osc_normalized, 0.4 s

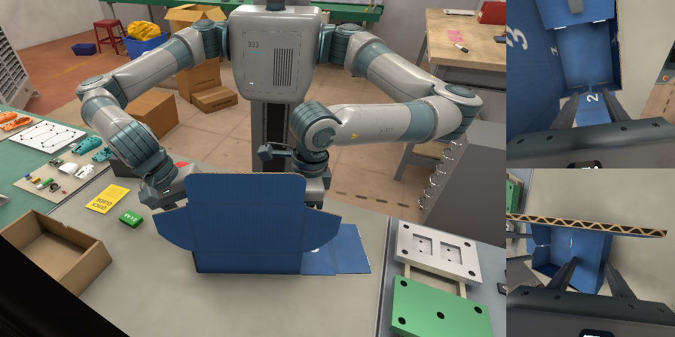R 680 -53 71, -7 43 -90, 16 -89 -43, 67. L 641 157 85, 0 0 -100, -98 -18 0, 57. Base. Camera 1077 146 595, -76 -17 -63, -21 98 -1

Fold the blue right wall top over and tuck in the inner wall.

[-0.004, -0.038, -0.126, -0.277, -0.109, -0.019, 0.20, 0.000, 0.000, 0.000, 0.000, 0.000, 0.000, 0.12, 0.000, 0.000, 0.000]
